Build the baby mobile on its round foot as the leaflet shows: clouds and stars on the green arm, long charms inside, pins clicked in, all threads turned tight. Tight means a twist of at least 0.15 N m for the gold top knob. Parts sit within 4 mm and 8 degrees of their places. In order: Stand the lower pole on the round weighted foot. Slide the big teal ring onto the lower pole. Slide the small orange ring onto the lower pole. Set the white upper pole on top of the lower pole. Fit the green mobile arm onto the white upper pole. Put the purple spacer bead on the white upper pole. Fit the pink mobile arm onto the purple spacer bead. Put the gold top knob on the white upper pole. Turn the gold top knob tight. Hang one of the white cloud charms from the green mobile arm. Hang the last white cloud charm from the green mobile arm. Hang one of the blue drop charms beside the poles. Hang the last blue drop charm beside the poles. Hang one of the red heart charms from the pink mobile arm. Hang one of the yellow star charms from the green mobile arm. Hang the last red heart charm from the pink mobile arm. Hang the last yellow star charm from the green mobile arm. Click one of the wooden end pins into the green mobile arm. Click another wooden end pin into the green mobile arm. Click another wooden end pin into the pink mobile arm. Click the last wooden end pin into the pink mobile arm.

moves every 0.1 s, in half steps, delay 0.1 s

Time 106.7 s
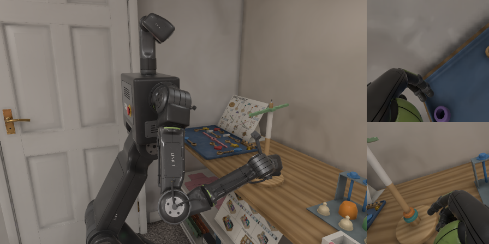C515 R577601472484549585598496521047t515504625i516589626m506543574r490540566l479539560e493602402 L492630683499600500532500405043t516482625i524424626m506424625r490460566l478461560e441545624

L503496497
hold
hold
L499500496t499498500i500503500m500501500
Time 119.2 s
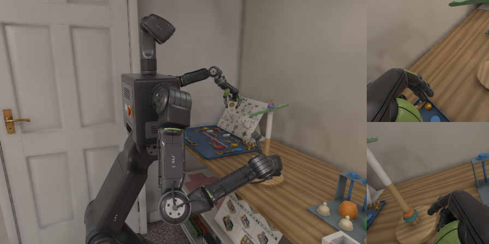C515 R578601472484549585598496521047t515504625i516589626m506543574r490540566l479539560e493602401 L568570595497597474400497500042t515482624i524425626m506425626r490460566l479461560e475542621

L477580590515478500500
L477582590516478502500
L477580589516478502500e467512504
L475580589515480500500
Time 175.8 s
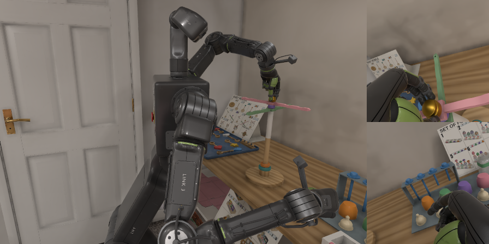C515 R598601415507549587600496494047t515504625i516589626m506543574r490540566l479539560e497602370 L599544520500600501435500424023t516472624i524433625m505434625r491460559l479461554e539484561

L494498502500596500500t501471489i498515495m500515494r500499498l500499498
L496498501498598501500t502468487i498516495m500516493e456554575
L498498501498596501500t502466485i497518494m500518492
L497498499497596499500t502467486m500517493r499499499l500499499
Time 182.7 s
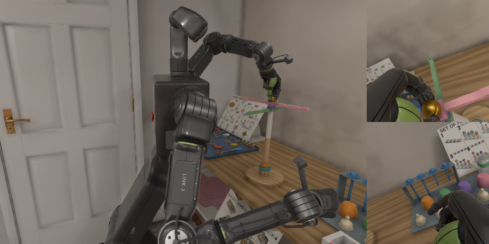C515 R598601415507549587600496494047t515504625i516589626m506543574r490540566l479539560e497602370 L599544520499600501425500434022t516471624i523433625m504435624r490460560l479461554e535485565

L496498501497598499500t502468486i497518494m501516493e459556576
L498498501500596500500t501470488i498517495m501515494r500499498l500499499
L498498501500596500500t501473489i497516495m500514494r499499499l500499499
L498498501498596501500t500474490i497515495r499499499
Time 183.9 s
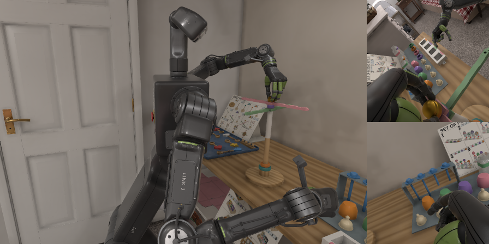C515 R598601416507549587600496494047t515504625i516589626m506543574r490540566l479539560e497602370 L598544521500600500487500599023t515472624i524434625m506434625r490457556l478458551e537513583

L498498501502598499500e569498434
L498496501502582499500
L497496499503544501500
hold
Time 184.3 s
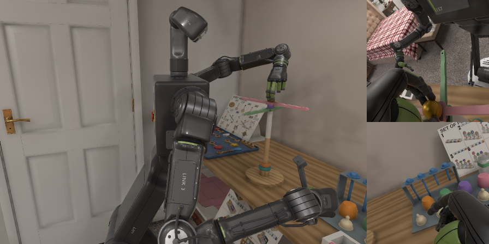C515 R598601415507549587600496494047t515504625i516589626m506543574r490540566l479539560e497602370 L599544521500600499552501585023t515472624i524434625m506434625r490457556l478458551e551514571

hold
L495496504500500500500
hold
hold
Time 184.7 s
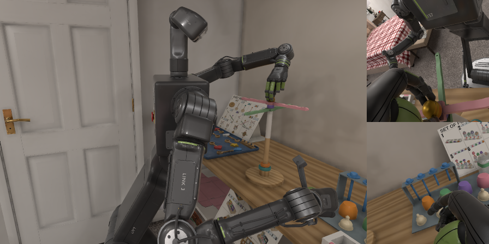C515 R598601416507549587600496494047t515504625i516589626m506543574r490540566l479539560e497602370 L598544521499600500557501582023t514472624i524434625m506434625r490457556l478458551e552514570

L497498499t502476491i498513496m500512495
Lt501489497i499506499m500506498
Lt500501500i500499500m500499500
Lt500502500i500497500m500497500
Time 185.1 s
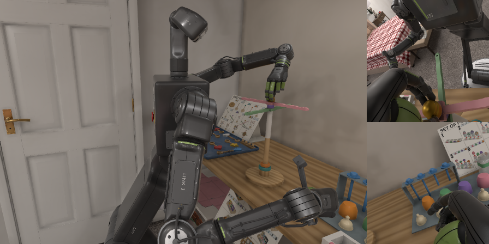C515 R598601415507549587600496494047t515504625i516589626m506543574r490540566l479539560e497602370 L598544521499600499557501582024t515473624i524434625m506434625r490457556l478458551e552514570

Lt499504500i500496500m500495500
L498498501t500507500i500493500m500493500r500501502l500501501
Lt500506500i500495500m500495500r500502506l501502505
Lt500503500i499498500m500498500r500501505l500501504
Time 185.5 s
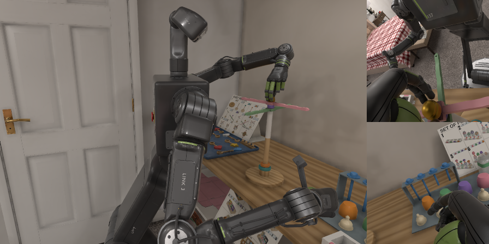C515 R598601416507549587600496494047t515504625i516589626m506543574r490540566l479539560e497602370 L598544521499600500557501582034t514478624i524429625m506428625r490457556l478458551e552514570

Ll501502504
L498498501500472500500t500499500r500500502l501502503
L496498501502432499500r500500502l501501503
L494498502499410498500r500500502e438492561
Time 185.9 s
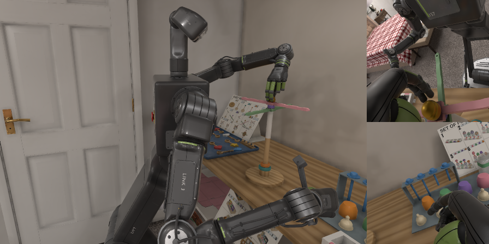C515 R598601415507549587600496494047t515504625i516589626m506543574r490540566l479539560e497602370 L599544520499600500550501586039t515480624i523426625m506426625r490459562l479461557e551514571

L494498502499406498500r500500502
L496496501499406498500l500500501
L497498499497404499500r500500502l500500501
L499498498497404499500r500501501e439478530
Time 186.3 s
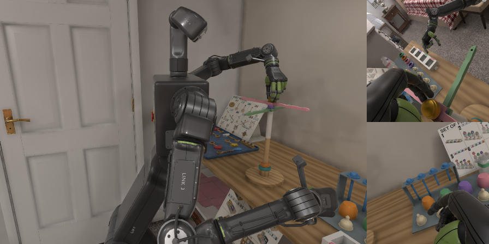C515 R597601416507549587600496494047t515504625i516589626m506543574r490540566l479539560e497602370 L598544521500600501484499599038t515480624i523426625m506426625r490459564l479461559e537513583

L499498498500406500500r500501501
L497498499500408500500
L497498499499408498500e473458496
L497496497499408498500
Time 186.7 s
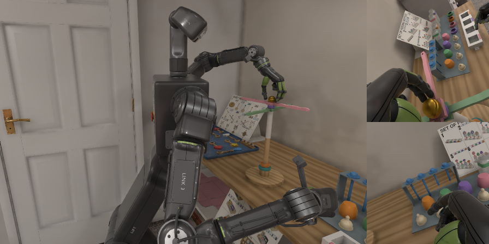C515 R598601416507549587600496494047t515504625i516589626m506543574r490540566l479539560e497602370 L598544521499600501424499564038t515480624i523426625m506426625r490460566l479461559e526507588

L499496496500406500500
L499498498500406500500e517438455
L500498500500406500500
L500498500500404500500
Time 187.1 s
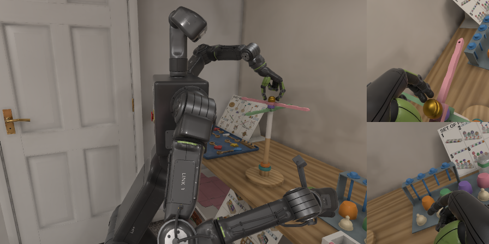C515 R598601416507549587600496494047t515504625i516589626m506543574r490540566l479539560e497602370 L598544520500600500400500501038t515480624i523426625m506426625r490460566l479461559e526496581

L500498500500404500500e540444420
L497498499500404500500
L497498499501404502500
L498498501501430502500e535478435
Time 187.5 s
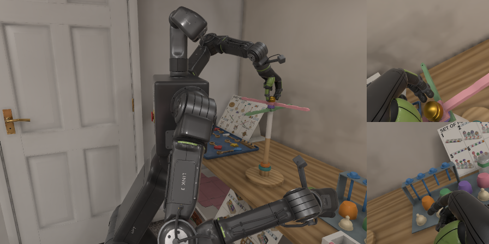C515 R598601416507549587600496494047t515504625i516589626m506543574r490540566l479539560e497602370 L599544520501600500424500435038t515480624i523426625m506426625r490460566l479461559e534484566

L498498501501468502500
L494498502
L494500502
hold
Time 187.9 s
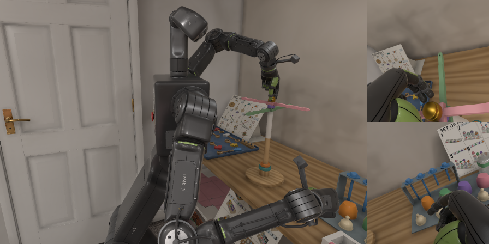C515 R598601415507549587600496494047t515504625i516589626m506543574r490540566l479539560e497602370 L599544520500600501449500414038t515480624i523426625m506426625r490460566l479461559e538481557

hold
hold
hold
L498500501
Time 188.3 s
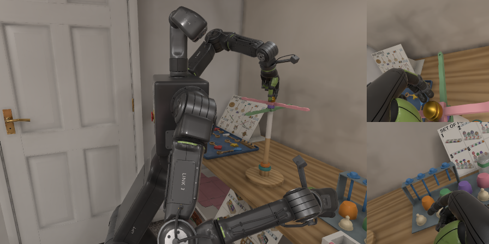C515 R598601415507549587600496494047t515504625i516589626m506543574r490540566l479539560e497602370 L599544520500600501448500414038t515480624i523426625m506426625r490460566l479461559e538481557

hold
hold
L496498501i500501500m500501500
Lt500493500i500508500m500508500
Lt501489498i500506499m500505498r500500499l500500499
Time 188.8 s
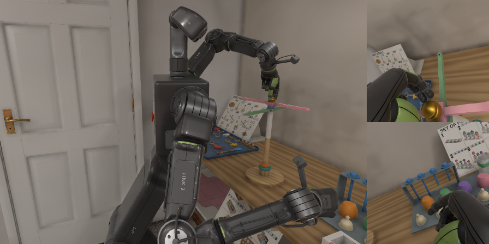C515 R598601415507549587600496494047t515504625i516589626m506543574r490540566l479539560e497602370 L599544520499600501448500414038t515480624i523427625m506427625r490460566l479461559e539481557

Lt500496500i500505500m500505500r500500501l500500501
Lt500503500i501500500m500504500
Lt501489498i499507499m500506499r500500499l500499500
Lt503471490i498514496m499511495r500500497l501500497
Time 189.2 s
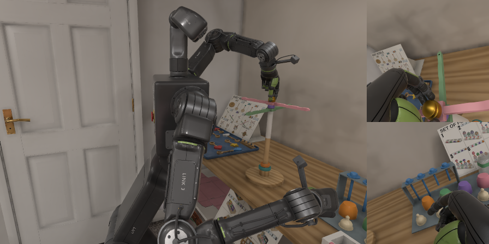C515 R598601415507549587600496494047t515504625i516589626m506543574r490540566l479539560e497602370 L599544520500600501448500414028t515476624i524432625m506433625r490460566l479461560e539481557

Lt503469489i498514496m499511495l501500497
Lt503473490r500500497l501499497
Lt503472490i498516495m500513495r500500497l501500497
Lt503471490i498517495m500514495r500500497l500500498
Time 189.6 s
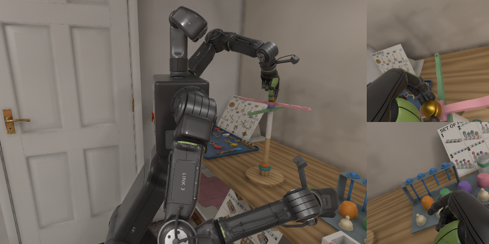C515 R598601415507549587600496494047t515504625i516589626m506543574r490540566l479539560e497602370 L599544520500600501448500414023t515472623i524433625m505434625r490460563l479461557e539481557

L496498501500524500500t503470489r500500497l500500498
L496498501500564500500
L495498504500588500500t502471489m500514494r500499497l500499498e460530578
L495498504497596499500
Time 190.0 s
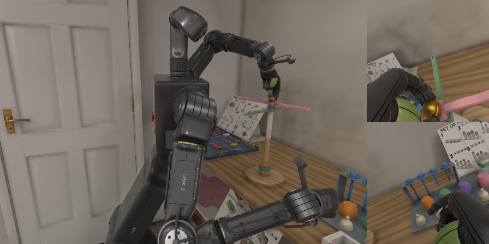C515 R598601415507549587600496494047t515504625i516589626m506543574r490540566l479539560e497602370 L599544520499600501431500428023t516472624i524433625m505434625r490460559l479460554e536483563

L496498501498598501500t502469488i497518494m500515494l500499498
L496498501500596500500r499499499e463558570
L498498501499596498500t502470488i497517494m500514494r499499499l500499499
L496498501499594498500t502471489
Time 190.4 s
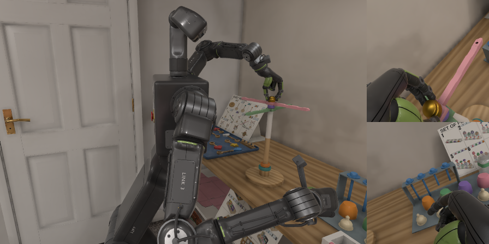C515 R598601416507549587600496494047t515504625i516589626m506543574r490540566l479539560e497602370 L598544520499600501400499492023t516472624i524434625m506434625r490459557l478459552e528494579

L496498501498592501500t501472490i498516495m500513495r500499499e490552534
L496498501498592501500
L498498501498592501500r500499499
L498498501500594500500t501473490i497515495m500512495
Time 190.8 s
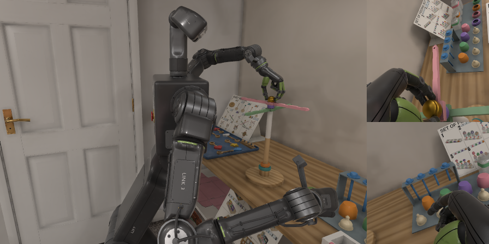C515 R598601416507549587600496494047t515504625i516589626m506543574r490540566l479539560e497602370 L598544520500600500419499558023t515472624i525434625m506434625r490458556l478458551e525505587

L498498501500596500500t501474490i497514495e547528484
L498498501500598500500
L497498499499598498500
L497498499500598500500t502472489i498515495e568508450
